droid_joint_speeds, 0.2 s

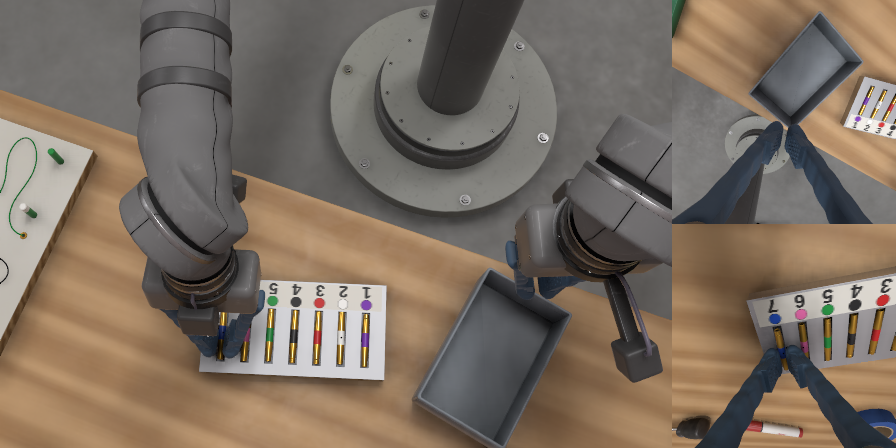R joints 69 5 -58 36 78 -88 32, 763 -112 836, 25 8 -97, -32 95 0, 7. L joints 67 23 -52 80 121 -146 -53, 610 161 958, 0 0 -100, 41 -91 0, 4. Camera 817 35 1618, -27 -10 -96, -37 93 1

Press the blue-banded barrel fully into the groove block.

[0.00, 0.00, 0.00, 0.00, -0.01, 0.00, 0.05, 0.89, 0.00, 0.00, 0.00, 0.00, 0.00, 0.00, 0.00, 0.94]
